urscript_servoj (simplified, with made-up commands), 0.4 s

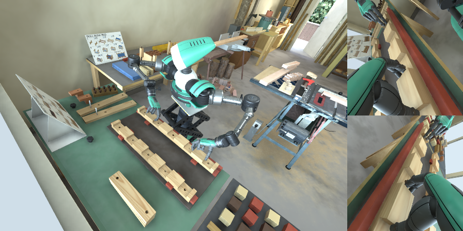R joints 106 32 -90 123 82 -49 -18, 386 94 69, 34 10 -93, -27 96 0, 76, tips 16 1 125, 24 92 126, 6 92 125, -10 43 56, -22 42 51. L joints 88 136 -84 116 140 -70 -113, 272 497 70, 35 9 -93, -26 97 -1, 76, tips 14 -1 125, 23 -92 126, 6 -92 125, -10 -43 56, -22 -41 51. Torso joints 161. Base. Camera 830 851 849, -49 -58 -65, -84 52 16
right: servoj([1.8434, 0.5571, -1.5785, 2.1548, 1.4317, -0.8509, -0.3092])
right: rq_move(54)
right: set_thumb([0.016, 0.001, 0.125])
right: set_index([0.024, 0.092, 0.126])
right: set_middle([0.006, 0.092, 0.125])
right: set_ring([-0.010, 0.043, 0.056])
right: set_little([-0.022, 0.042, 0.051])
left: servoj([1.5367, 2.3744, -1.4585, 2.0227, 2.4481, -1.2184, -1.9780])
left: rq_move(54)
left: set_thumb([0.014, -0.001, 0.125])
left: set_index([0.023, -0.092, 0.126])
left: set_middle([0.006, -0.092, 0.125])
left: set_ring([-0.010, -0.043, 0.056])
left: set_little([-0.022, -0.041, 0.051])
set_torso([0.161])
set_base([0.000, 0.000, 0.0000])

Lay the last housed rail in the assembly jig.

right: servoj([1.8131, 0.5588, -1.6041, 2.1576, 1.3807, -0.8295, -0.3020])
right: rq_move(94)
right: set_thumb([0.017, 0.045, 0.119])
right: set_index([0.023, 0.072, 0.126])
right: set_middle([0.006, 0.071, 0.122])
right: set_ring([-0.010, 0.042, 0.056])
left: servoj([1.5409, 2.3666, -1.5067, 2.0257, 2.4304, -1.1831, -2.0047])
left: rq_move(92)
left: set_thumb([0.015, -0.044, 0.120])
left: set_index([0.023, -0.071, 0.125])
left: set_middle([0.006, -0.073, 0.122])
left: set_ring([-0.010, -0.043, 0.055])
left: set_little([-0.021, -0.041, 0.052])
set_base([0.000, 0.000, -0.0003])
